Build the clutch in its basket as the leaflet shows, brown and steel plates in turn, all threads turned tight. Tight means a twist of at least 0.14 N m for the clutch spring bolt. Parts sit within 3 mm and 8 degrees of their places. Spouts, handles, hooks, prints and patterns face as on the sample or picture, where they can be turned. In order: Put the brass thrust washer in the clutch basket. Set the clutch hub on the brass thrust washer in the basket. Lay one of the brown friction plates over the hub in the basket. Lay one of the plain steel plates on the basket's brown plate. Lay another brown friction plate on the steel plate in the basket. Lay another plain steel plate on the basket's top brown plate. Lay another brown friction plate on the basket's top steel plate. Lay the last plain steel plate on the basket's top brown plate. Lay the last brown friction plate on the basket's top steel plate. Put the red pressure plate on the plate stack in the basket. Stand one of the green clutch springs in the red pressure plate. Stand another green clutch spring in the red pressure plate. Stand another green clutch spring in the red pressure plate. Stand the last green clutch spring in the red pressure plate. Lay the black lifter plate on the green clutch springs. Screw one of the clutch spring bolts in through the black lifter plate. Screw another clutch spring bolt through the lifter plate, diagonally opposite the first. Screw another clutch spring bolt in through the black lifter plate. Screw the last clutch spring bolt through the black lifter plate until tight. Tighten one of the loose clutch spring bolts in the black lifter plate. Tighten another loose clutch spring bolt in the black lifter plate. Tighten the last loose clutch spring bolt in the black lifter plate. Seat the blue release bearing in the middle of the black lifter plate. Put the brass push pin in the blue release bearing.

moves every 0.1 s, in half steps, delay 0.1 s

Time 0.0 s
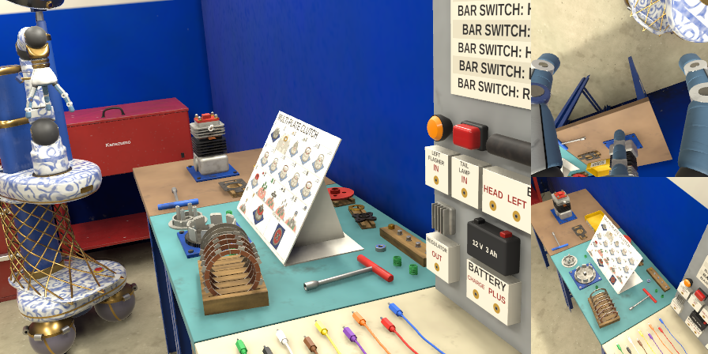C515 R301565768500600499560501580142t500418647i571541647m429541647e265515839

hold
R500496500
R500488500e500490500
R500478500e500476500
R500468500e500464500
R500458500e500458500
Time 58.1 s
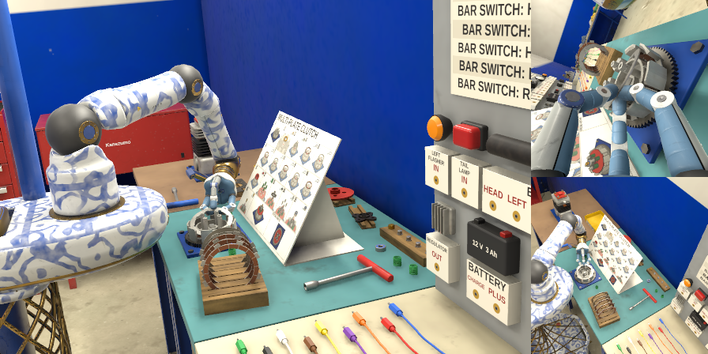C515 R458614607491522403502598522000t500490645i506503644m494503644e446537621

R503500539t500500499i501501501m499501501
R506498567t500500501i501501501m499501501e468542526
R504486555t500500501e469522522
R502476522t500498502i503502502m497502502
R501482502i503502501
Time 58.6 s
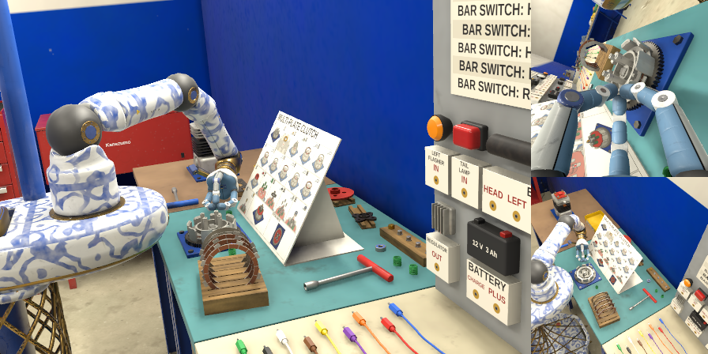C515 R458613617491522403502598522003t500489646i508505645m492504645e441542625

R500494500
hold
hold
R502490499502500499500
R503482497504500499500
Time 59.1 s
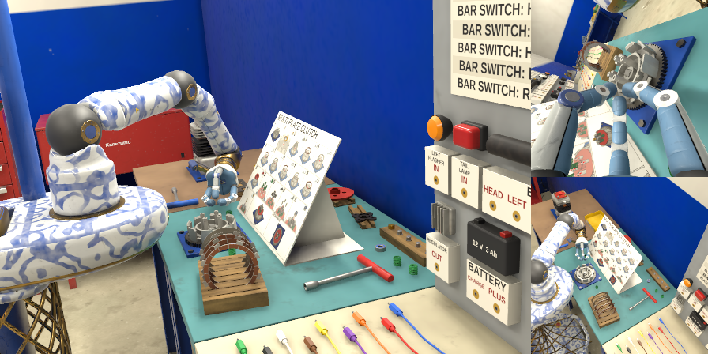C515 R459611617491522403502598522008t500487647i511506646m490506647e441540625

R505470482511498501500
R509464460519498501500t500498500i502501500m497501500
R513464431530496502500
R514468408536494502500m498501500
R515470391540494503500
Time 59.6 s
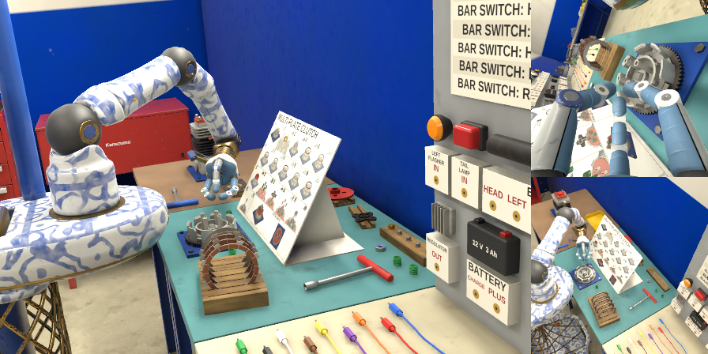C515 R461604609493534406501594534011t500486647i512507646m488507647e443522619

R514472387542494502500
R514472387542494502500
R516472387542494502500
R516474387542494502500
R516474387542494502500
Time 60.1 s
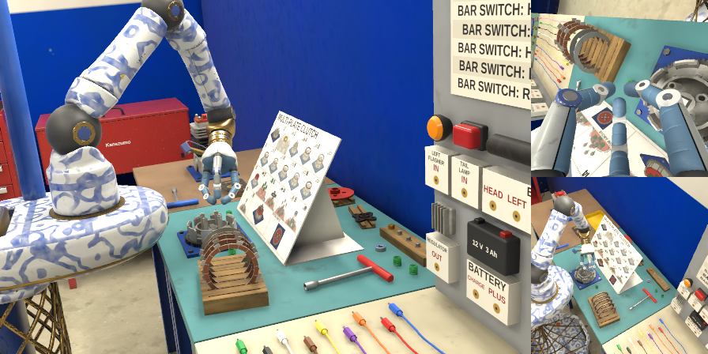C515 R465598581498566425497575566013t500486647i513507646m488507647e442489593

R514474387540494503500
R516474387540494503500
R518476386542494500500
R518476386542494500500
R517476389540494503500
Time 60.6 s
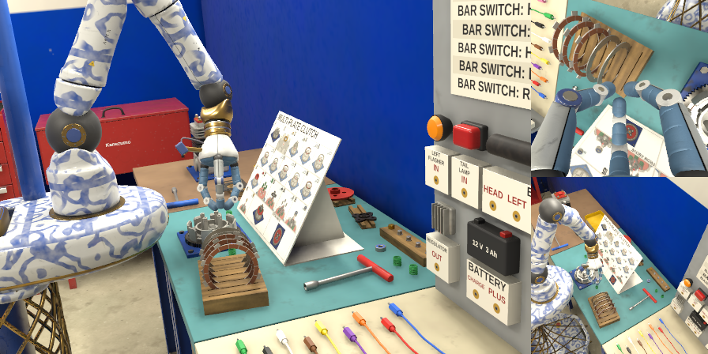C515 R469593552500589454491546589013t500486647i513507646m488507647e428470563

R519476388540492501500
R519480388539492499500
R515484391535492500500
R515500410530494502500
R512514434523494501500
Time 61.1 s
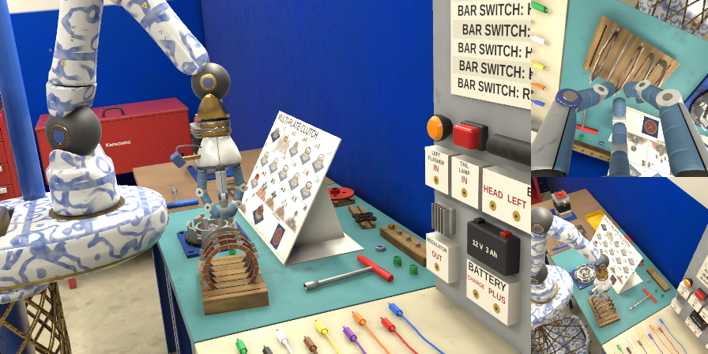C515 R473588524501599489485511598013t500486647i513507646m488507647e420467546

R506522463513496500500
R501520483
R499512496500500500500
hold
hold
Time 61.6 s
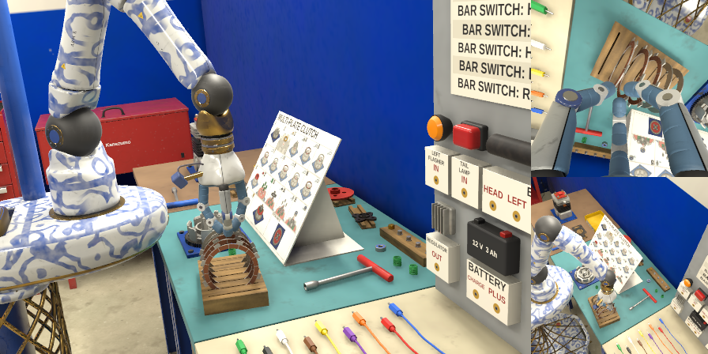C515 R475592515500600500483500598013t500486647i513507646m488507647e425470538

hold
R501506502
R499514502500498500500
R498524501
R498530501
